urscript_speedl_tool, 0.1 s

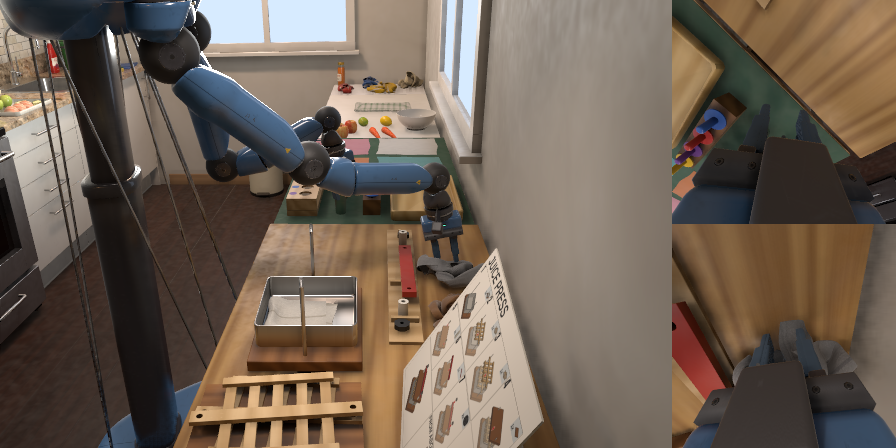R 264 692 1361, 18 98 0, 98 -18 -3, 34. L 6 616 1662, 18 98 -1, -87 15 -48, 39. Base. Camera 709, -1 40 92, 100 3 0

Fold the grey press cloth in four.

speedl(in_tool([0.000, -0.003, 0.003, -0.01, 0.03, 0.00]), a=5) # right
rq_move(184) # right
speedl(in_tool([0.000, 0.000, 0.000, 0.00, 0.00, 0.00]), a=5) # left
rq_move(148) # left
set_base([0.000, 0.000, 0.00])
